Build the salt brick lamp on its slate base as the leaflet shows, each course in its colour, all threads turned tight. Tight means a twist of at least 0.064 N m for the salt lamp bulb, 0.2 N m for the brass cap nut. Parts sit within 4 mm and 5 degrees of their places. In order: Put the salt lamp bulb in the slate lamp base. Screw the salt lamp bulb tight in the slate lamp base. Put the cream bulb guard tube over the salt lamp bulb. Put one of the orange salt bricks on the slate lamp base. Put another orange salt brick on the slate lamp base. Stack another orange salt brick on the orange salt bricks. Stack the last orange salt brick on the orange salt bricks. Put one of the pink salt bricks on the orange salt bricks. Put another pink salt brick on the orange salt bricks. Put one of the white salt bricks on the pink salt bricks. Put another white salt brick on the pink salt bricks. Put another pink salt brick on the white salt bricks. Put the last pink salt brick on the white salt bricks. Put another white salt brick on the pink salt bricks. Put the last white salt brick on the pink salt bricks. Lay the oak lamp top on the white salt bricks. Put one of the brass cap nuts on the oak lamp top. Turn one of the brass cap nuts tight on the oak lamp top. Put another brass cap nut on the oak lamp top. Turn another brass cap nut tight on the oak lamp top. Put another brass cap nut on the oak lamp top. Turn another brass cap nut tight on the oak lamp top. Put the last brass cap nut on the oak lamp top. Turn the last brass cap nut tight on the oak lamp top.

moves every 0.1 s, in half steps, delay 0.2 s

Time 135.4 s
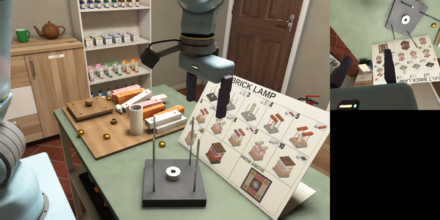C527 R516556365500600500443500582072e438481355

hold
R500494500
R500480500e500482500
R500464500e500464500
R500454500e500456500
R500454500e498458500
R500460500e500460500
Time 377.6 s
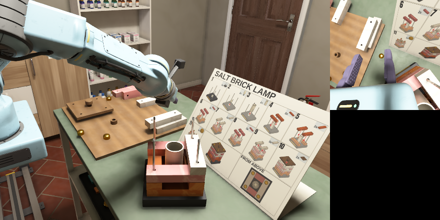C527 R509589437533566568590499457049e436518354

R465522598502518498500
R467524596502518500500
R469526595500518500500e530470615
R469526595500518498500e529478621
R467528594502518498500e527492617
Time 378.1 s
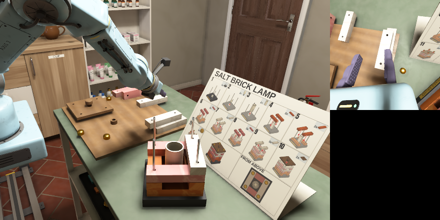C527 R500596464545564562581499442049e445508378

R469532591502518500500
R469534593502518500500
R469538593502518498500
R470544589500518498500
R472550587500518500500
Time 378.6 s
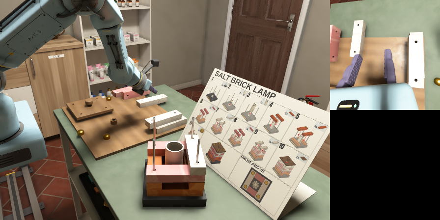C527 R492605490556563555570500429049e453507410

R473552581502518500500
R476554570502518498500
R482548557502514498500
R488536540502508500500
R493518519500504500500
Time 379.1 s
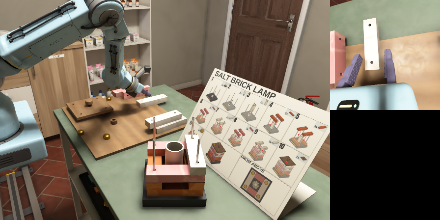C527 R484619512565562545557500418049e457519438

hold
hold
hold
hold
R502514502
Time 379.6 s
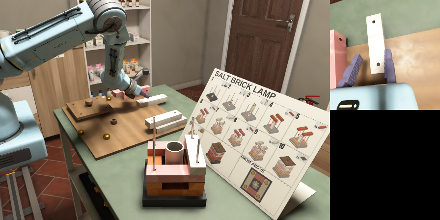C527 R483622516566562543555500416049e458525445

R504528501500502500500
R504538501
R502538502
R502532502
R500522502
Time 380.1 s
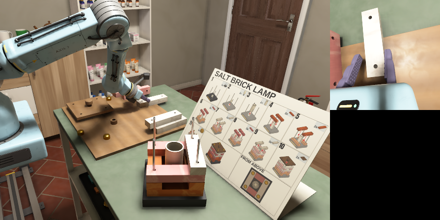C527 R484629516566562542554500416049e460529446

hold
hold
R500500498
hold
R500500500502502500484
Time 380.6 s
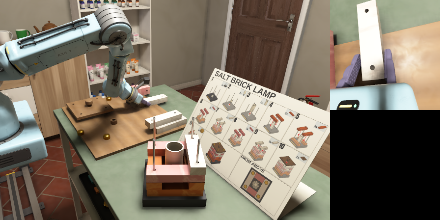C527 R484633516566562543554500416049e461534447

R498500502
R496502503500500500500
R498502502
R498502502
hold
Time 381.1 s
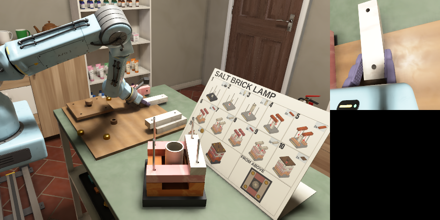C527 R484633516567561542553500415040e461535448

R498502502498500500490
hold
R498502502
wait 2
R498492502
R498478500
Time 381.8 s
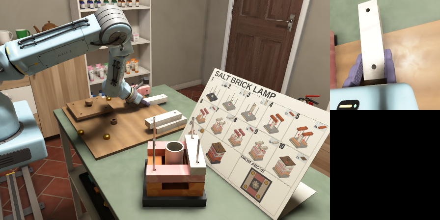C527 R483633516567561542553500415040e461535448

R501460492500496500500
R503448479502494500500
R503438461502490500500
R502434445502486498500
R504432429502482498500
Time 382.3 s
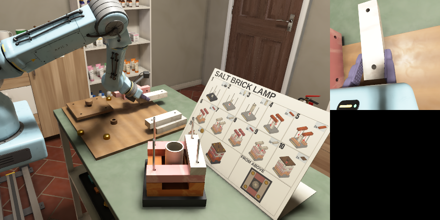C527 R483622512564562545557500418040e459523441

R503436423500480500500
R502438417500478500500
R504442415502478500500
R506444412502478500500
R504448413502480500500
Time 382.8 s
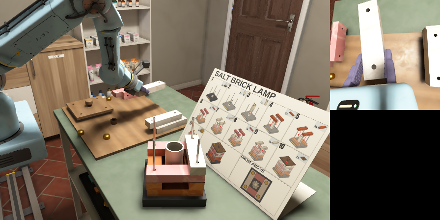C527 R484606493555562556571500430040e454509419

R503452411502480500500
R506456412500480500500
R506458412500480500500
R505460410502480500500
R507466406502478500500
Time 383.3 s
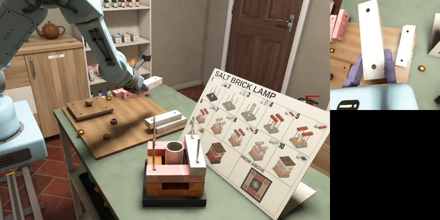C527 R485593469543562566584500445040e443501387

R507468404502478500500
R506470400504480499500
R506474398504480499500e443576381
R508478398502478500500e447580398
R508480398502478498500e450576416
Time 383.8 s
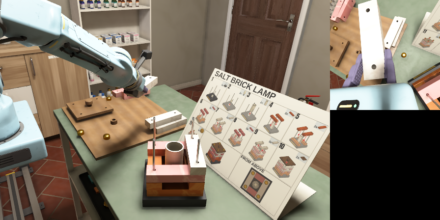C527 R486584442529561573593500463040e428511352

R508484398502480500500e455566436
R507486396502480500500e460558449
R507488396502480500500e468550462
R508492398502478500500
R506494400502480500500
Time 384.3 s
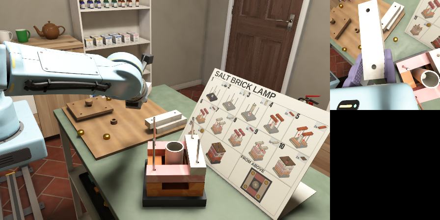C527 R487580414514561578599499483040e414529331

R507496404502482502500
R505498423502484502500
R506498445502488500500e501520494
R504498469e501514496
hold
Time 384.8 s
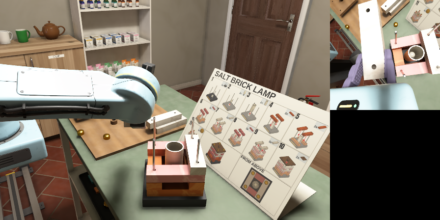C527 R488579389500561579600499501040e410535327

hold
hold
R500498498502500502500
hold
hold
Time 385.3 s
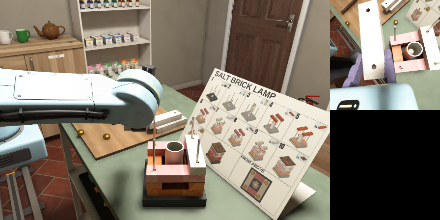C527 R488579387498561579600499502040e410537326

hold
R518504495
R537510491502500500500
R553516486
R554520484502502502500
R539518488
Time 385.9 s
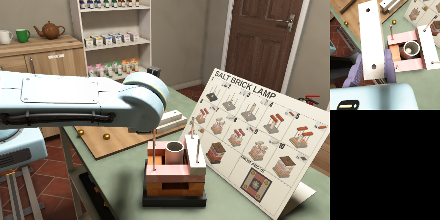C527 R492580386498560580600499503040e414539327

R520512495502500500500
R506504499
hold
hold
hold
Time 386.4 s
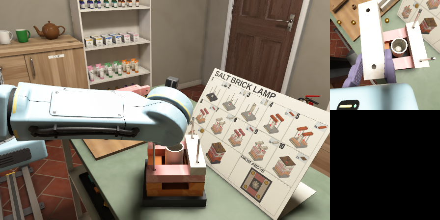C527 R501584383498560580600500502040e421543330

hold
R500500500
R500504498
R500506498
R500508500
R500508500e499514496
R500508500
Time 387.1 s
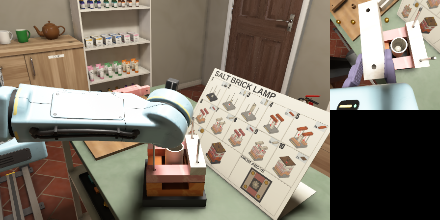C527 R501585383499560580600500502040e421543330

R498508500
hold
R500500500
hold
hold
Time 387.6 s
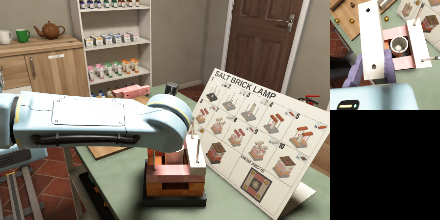C527 R501588383499560580600500502040e421545329

R500512500
R500526498
R500544500
R500554500
R500560500e503540495
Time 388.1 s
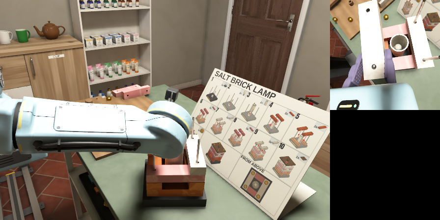C527 R501592383499560580600499502040e422547329

R500558498e506538497
R498550498e502528498
R500536500498500500500e504524499
R500520500
R500508500
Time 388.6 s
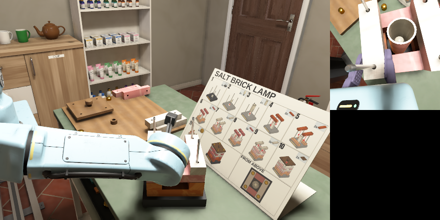C527 R501608383499560580600500502040e423557329

hold
R500500500
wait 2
R500500500502500500510
R502500500502500500509
hold
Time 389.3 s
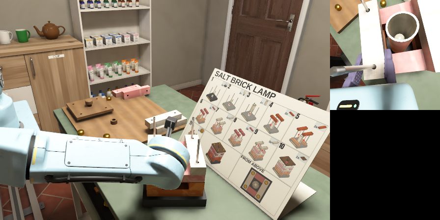C527 R501609383499561579600500502040e423558329

R500502502500500500500
hold
R500500500
hold
hold
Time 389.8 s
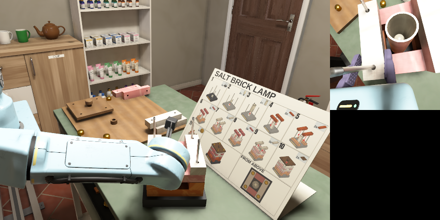C527 R501610383499560580600500502049e424558329

R500484488
R503466475
R502444469500502500500
R502428469500504500500
R500416484500506500500e482452499
R495418505498510500500e477450497
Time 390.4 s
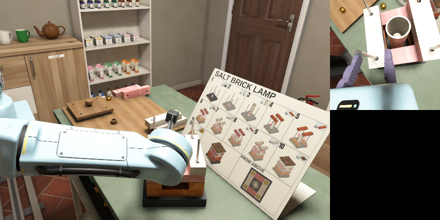C527 R502600378499560580600500501049e422553329

R487434536498512500500e473454496
R480454561498514500500e473460496
R475478582498514500500e477468497
R471496591498514500500e482474499
R467506596500514500500e490476503
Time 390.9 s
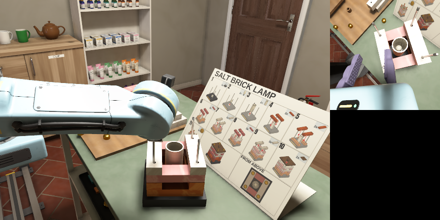C527 R499583386508562578600500490049e416540328

R467510598500514500500e499474508
R469512597498514500500e508468517
R469514597498512500500
R467516598498512500500
R467514598498514500500
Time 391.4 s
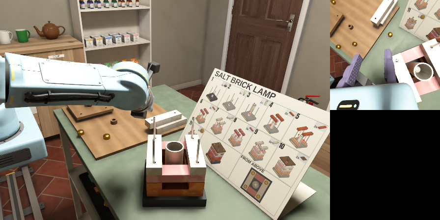C527 R491584413518563575597500477049e415532330

R469514595500514500500
R469516595500514500500
R471516595498514502500
R469516595498514502500
R469518597498514500500
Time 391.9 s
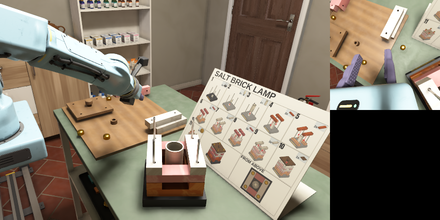C527 R482588440527564572594500465049e424516345

R471516593498514498500
R471516595498514500500
R471516593498514500500
R471518593498514500500e534480624
R469518593498514500500e531494619
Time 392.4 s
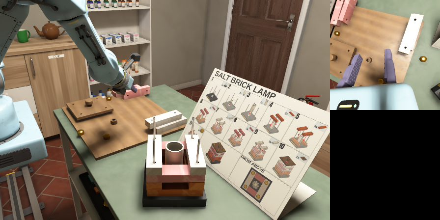C527 R474593467535565567588501453049e436499378

R471520591498514500500
R471522593498514500500
R471522593498514500500
R473524593498514500500
R471526593498514502500
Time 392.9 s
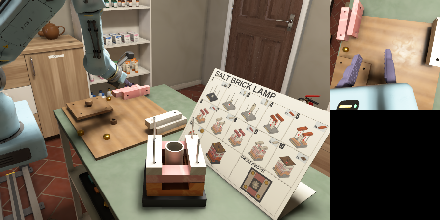C527 R466599493544567560581500441049e445497412

R471528593498512502500
R471530591498512500500
R471534591500514500500
R472540589500514500500
R474544585498514502500
